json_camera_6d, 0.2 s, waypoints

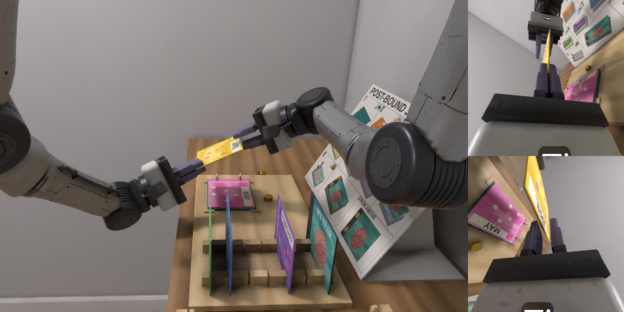R 20 -38 840, -87 31 38, -42 -87 -25, 18. L -76 22 792, 87 -44 22, 39 89 25, 2. Base. Camera 452, 3 -93 -38
{"right": {"position": [0.020, -0.038, 0.840], "rotation": [-0.256, 0.382, -0.888, -0.420, -0.872, -0.254], "gripper": 0.018}, "left": {"position": [-0.076, 0.022, 0.792], "rotation": [0.304, 0.137, -0.943, 0.386, 0.887, 0.253], "gripper": 0.002}, "base": [0.000, 0.000, 0.000]}

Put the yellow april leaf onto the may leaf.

{"right": {"position": [0.034, -0.043, 0.843], "rotation": [-0.232, 0.455, -0.859, -0.541, -0.795, -0.275], "gripper": 0.018}, "left": {"position": [-0.066, 0.037, 0.809], "rotation": [0.313, 0.158, -0.937, 0.280, 0.927, 0.250], "gripper": 0.000}, "base": [0.001, 0.000, 0.000]}
